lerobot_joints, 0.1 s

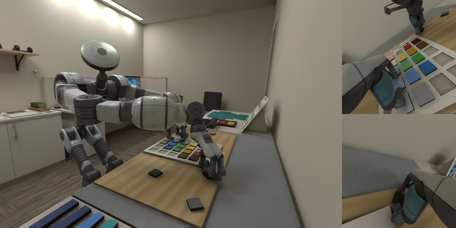R joints 120 19 -84 56 -132 80 -103, 1037 -143 15, -1 0 -100, 80 -60 -1, 27, tips 24 26 134, 25 91 136, 9 54 93. L joints 113 40 -80 115 45 -89 79, 752 75 24, 0 0 -100, -99 -12 0, 19, tips 24 -31 133, 25 -85 135, 9 -56 78. Torso joints 283. Base. Camera 1230 -721 368, -54 82 -19, 83 55 3
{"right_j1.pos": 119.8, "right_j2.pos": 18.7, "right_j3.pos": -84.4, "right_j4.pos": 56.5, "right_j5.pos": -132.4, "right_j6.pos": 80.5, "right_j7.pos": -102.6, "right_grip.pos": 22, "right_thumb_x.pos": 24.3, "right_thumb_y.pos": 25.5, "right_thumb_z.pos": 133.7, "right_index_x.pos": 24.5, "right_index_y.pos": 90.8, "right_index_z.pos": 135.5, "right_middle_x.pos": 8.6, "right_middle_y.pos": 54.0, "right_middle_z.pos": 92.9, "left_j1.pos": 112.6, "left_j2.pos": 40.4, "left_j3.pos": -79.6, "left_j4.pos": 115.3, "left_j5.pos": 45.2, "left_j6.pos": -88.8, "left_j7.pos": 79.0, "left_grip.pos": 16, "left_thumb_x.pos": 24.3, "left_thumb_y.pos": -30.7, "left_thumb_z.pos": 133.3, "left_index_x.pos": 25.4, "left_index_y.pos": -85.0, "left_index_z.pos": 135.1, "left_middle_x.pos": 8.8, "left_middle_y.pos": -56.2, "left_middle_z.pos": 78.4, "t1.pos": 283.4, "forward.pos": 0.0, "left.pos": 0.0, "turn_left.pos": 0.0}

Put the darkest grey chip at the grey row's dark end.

{"right_j1.pos": 119.7, "right_j2.pos": 18.7, "right_j3.pos": -84.4, "right_j4.pos": 56.3, "right_j5.pos": -132.5, "right_j6.pos": 80.4, "right_j7.pos": -102.6, "right_grip.pos": 23, "right_thumb_x.pos": 24.3, "right_thumb_y.pos": 25.8, "right_thumb_z.pos": 133.7, "right_index_x.pos": 24.4, "right_index_y.pos": 91.2, "right_index_z.pos": 135.6, "right_middle_x.pos": 8.6, "right_middle_y.pos": 54.0, "right_middle_z.pos": 93.0, "left_j1.pos": 112.4, "left_j2.pos": 40.3, "left_j3.pos": -79.8, "left_j4.pos": 115.1, "left_j5.pos": 45.1, "left_j6.pos": -88.7, "left_j7.pos": 79.0, "left_grip.pos": 4, "left_thumb_x.pos": 24.9, "left_thumb_y.pos": -36.8, "left_thumb_z.pos": 131.4, "left_index_x.pos": 25.9, "left_index_y.pos": -79.3, "left_index_z.pos": 133.2, "left_middle_x.pos": 8.8, "left_middle_y.pos": -56.2, "left_middle_z.pos": 78.3, "t1.pos": 283.2, "forward.pos": -0.1, "left.pos": 0.0, "turn_left.pos": 0.0}
